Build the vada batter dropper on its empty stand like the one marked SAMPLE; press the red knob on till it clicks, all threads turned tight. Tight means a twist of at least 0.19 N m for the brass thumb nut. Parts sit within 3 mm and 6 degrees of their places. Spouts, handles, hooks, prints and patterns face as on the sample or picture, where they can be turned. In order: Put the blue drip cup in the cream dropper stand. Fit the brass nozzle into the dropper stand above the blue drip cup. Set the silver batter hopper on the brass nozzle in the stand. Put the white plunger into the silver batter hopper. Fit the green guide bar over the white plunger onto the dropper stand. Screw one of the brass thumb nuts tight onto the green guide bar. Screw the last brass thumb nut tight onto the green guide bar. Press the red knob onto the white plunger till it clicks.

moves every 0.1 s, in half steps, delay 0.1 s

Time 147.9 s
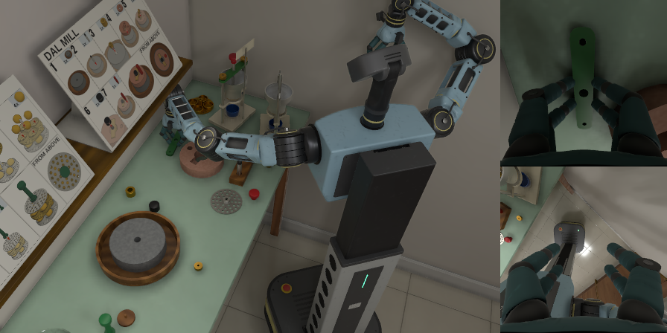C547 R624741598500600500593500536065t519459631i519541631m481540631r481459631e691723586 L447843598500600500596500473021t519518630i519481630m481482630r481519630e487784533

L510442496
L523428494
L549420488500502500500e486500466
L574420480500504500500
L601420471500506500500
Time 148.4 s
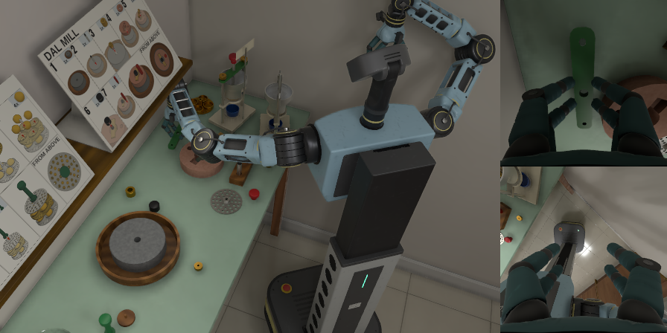C547 R624741598500600500593500536065t519459631i519541631m481540631r481459631e691723586 L450832597500600500596500473021t519518630i519481630m481482630r481519630e484782529

L622418466500508500500e478492437
L638416463e473470444
L646414462498506498500e470448454
L650412461e474442468
L647408460497500496500e479438481
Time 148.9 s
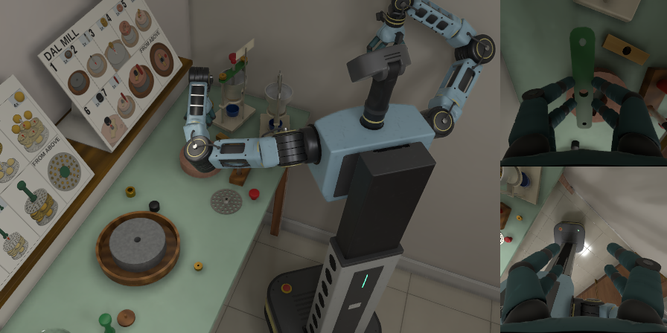C547 R624741598500600500593500536065t519459631i519541631m481540631r481459631e691723586 L477814591498600501595502469020t519518630i519481630m481482630r481519630e479777516

L642400463497496496500e484436499
L636394466497494496500e488432514
L633388472497490496500e493430530
L630386479497488496500e499428545
L630384487497486496500e508424563
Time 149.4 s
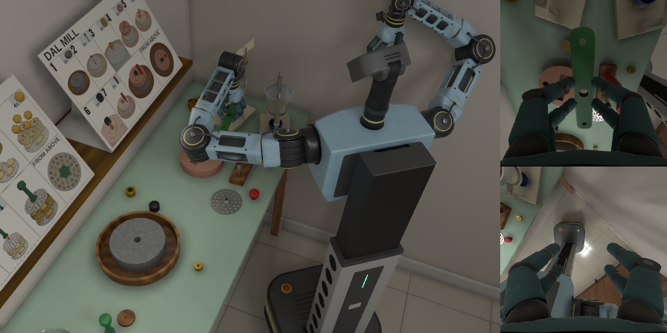C547 R624741598500600500593500536065t519459631i519541631m481540631r481459631e691723586 L501796586499600501596501472020t519518630i519481630m481482630r481519630e476767516

Re500498500 L631384495498484498500e518414572
L633386509500484498500e530400582
L635392521500482498500e545386588
L638402536500482498500t500471484e559376586
L638414548500480500500e576370583
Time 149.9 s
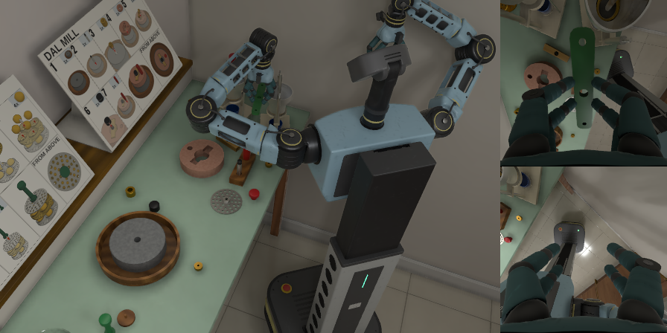C547 R624741598500600500593500536065t519459631i519541631m481540631r481459631e691723586 L526775587500600500598500482020t519518630i519481630m481482630r481519630e480750530

L632432564500482500500e588384581
L619450574500482500500e594412582
L600472577502484500500
L577494577502488500500
L547512567502492500500
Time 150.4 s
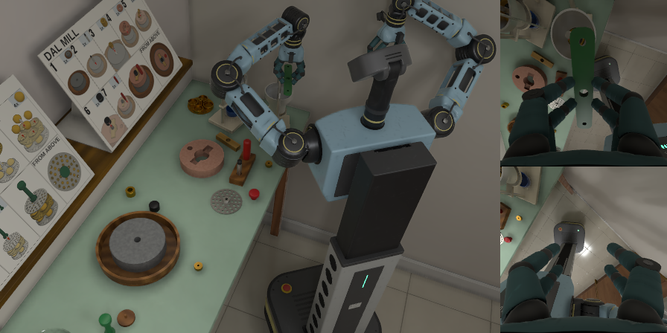C547 R625742598500600500593500536065t519459631i519541631m481540631r481459631e691723586 L550764601499600499600500494020t519518630i519481630m481482630r481519630e499729549

L525524557502494500500
L510522537
hold
hold
L500500500
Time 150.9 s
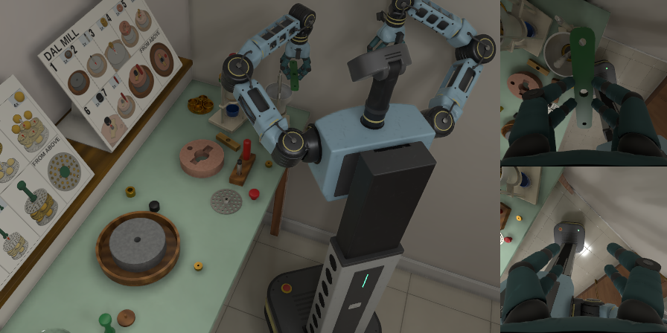C547 R625741598500600500593500536065t519459631i519541631m481540631r481459631e691723586 L554767609500600499600500496020t519518630i519481630m481482630r481519630e504730554

hold
L500498498502500500500
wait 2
L484500511
L467504524500502498500
L453506534
L448508539500504500500
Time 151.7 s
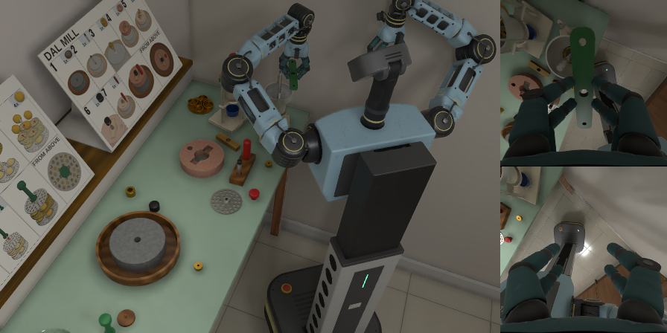C547 R625741598500600500593500536065t519459631i519541631m481540631r481459631e691723586 L552768610500600500600500496020t519518630i519481630m481482630r481519630e503730554

L453510534500504500500
L464510526t499472485m500544466r500455467
L476514516
L489518506
L496522501
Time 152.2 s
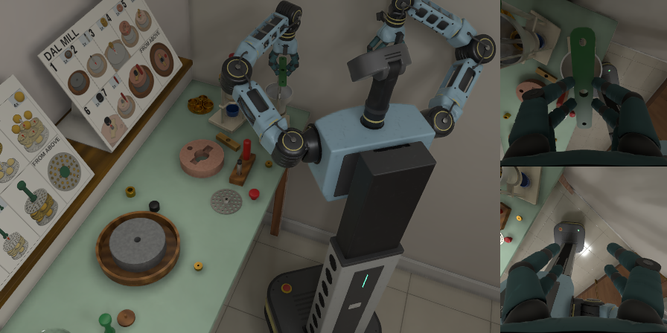C547 R625742598500600500593500536065t519459631i519541631m481540631r481459631e691723586 L543770617501600499600499494021t518518630i519481630m481482630r481519630e503733555

L498528498
L498538498
L497548496
L499550496
L499544496
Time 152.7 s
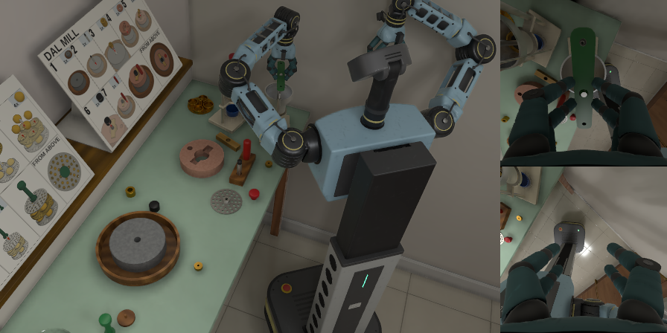C547 R625741598500600500593500536065t519459631i519541631m481540631r481459631e691723586 L543776618500600499600500494021t518518630i519481630m481482630r481519630e501736555

L499530496
hold
hold
hold
hold
